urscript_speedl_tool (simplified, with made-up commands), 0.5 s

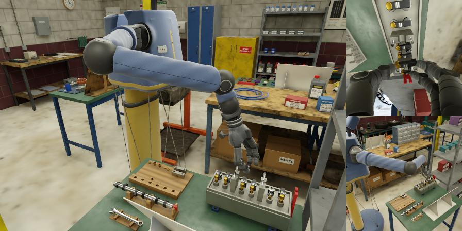R 294 547 733, 35 92 -18, 61 -7 79, 43, tips 0 -33 176, 15 40 178, -15 26 177. Camera 763, -1 41 91, 100 2 0

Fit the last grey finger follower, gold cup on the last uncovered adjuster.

speedl(in_tool([-0.136, 0.024, 0.116, 0.01, 0.00, 0.01]), a=5)
rq_move(207)
set_thumb([0.000, 0.000, 0.000])
set_index([0.000, 0.000, 0.000])
set_middle([0.000, 0.000, 0.000])
